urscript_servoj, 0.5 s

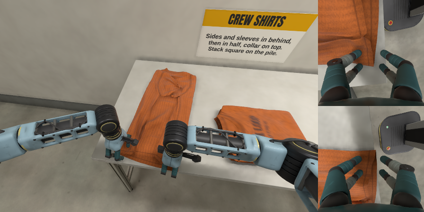R joints 57 24 -87 111 58 -91 -84, 340 -18 832, 0 0 -100, -98 18 0, 40, tips 19 -28 131, 19 28 131, -19 28 131, -19 -28 131. L joints 50 56 -75 119 62 -84 50, 377 194 832, 0 0 -100, -98 21 0, 40, tips 19 28 131, 19 -28 131, -19 -28 131, -19 28 131. Torso joints 716. Base. Head 6 49. Camera 131 9 1414, 65 7 -75, 10 -99 0
servoj([0.9932, 0.4121, -1.5116, 1.9302, 1.0101, -1.5910, -1.4653]) # right
rq_move(165) # right
set_thumb([0.019, -0.028, 0.131]) # right
set_index([0.019, 0.028, 0.131]) # right
set_middle([-0.019, 0.028, 0.131]) # right
set_ring([-0.019, -0.028, 0.131]) # right
servoj([0.8806, 0.9731, -1.3152, 2.0787, 1.0804, -1.4709, 0.8659]) # left
rq_move(164) # left
set_thumb([0.019, 0.028, 0.131]) # left
set_index([0.019, -0.028, 0.131]) # left
set_middle([-0.019, -0.028, 0.131]) # left
set_ring([-0.019, 0.028, 0.131]) # left
set_torso([0.716])
set_base([0.000, 0.000, 0.0000])
set_head([0.1009, 0.8499])

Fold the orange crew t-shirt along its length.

servoj([0.9786, 0.4123, -1.5249, 1.9121, 0.9916, -1.5653, -1.4742]) # right
rq_move(164) # right
servoj([0.8664, 0.9607, -1.3256, 2.0595, 1.0598, -1.4532, 0.8646]) # left
rq_move(163) # left
set_middle([-0.019, -0.029, 0.131]) # left
set_base([0.000, 0.000, 0.0001])
